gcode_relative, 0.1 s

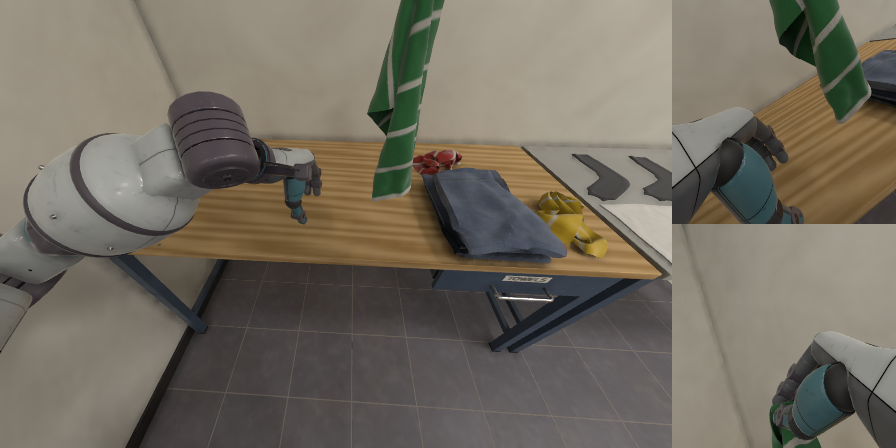R 744 -103 1428, 21 90 -38, 87 1 50, 0, tips 20 48 153, 30 65 155, 6 59 154. L 615 104 1007, 14 -12 -98, -98 14 -16, 62, tips 21 -17 153, 30 -100 155, 6 -100 155. Base. Head 5 45. Camera 236 7 1325, 70 6 -71, 9 -100 0

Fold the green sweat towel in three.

T1 G91 G1 X-0.4 Y0.7 Z-7.1 A-0.5 B0.3 C0.0 S0.0
T2 G91 G1 X6.4 Y2.0 Z4.1 A-2.8 B-0.2 C0.8 S57.2
T2 M100 (thumb) 0.5 -3.7 -0.6
T2 M100 (index) 0.0 1.3 -0.5
